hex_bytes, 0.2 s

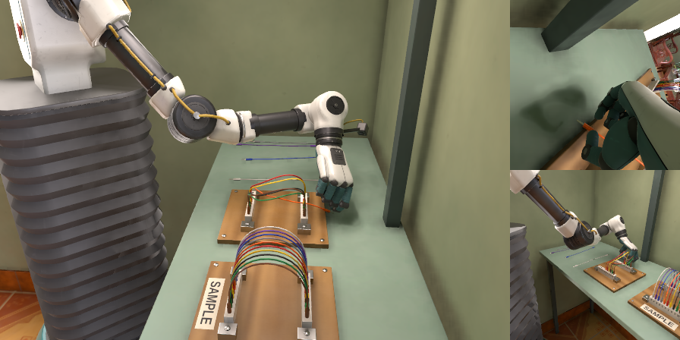R 160 500 836, -28 96 -3, 35 8 -93, 8, tips 18 30 106, 18 64 108, 6 44 74, -10 40 66, -21 39 59. Base. Camera 513, 0 44 90, 100 1 0

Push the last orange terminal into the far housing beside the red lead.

8027FD886800800800E90800800800800800800800800800800800800800800800800800800
